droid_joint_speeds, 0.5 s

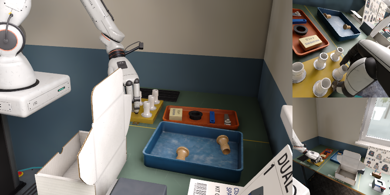R joints -38 18 133 -77 52 134, 483 153 40, 12 5 -99, 57 -82 3, 34, tips 21 29 176, 21 106 178, 9 62 100, -14 59 90, -31 57 81. Torso joints 449. Base. Camera 866 -813 478, -30 88 -36, 95 33 0

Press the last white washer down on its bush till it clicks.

[-0.01, -0.21, 0.00, 0.14, 0.13, -0.29, 0.74, 0.000, 0.005, -0.001, -0.001, -0.002, 0.000, 0.000, 0.000, 0.007, 0.001, -0.002, 0.004, 0.001, -0.002, 0.005, 0.000, 0.000, 0.000, 0.000]
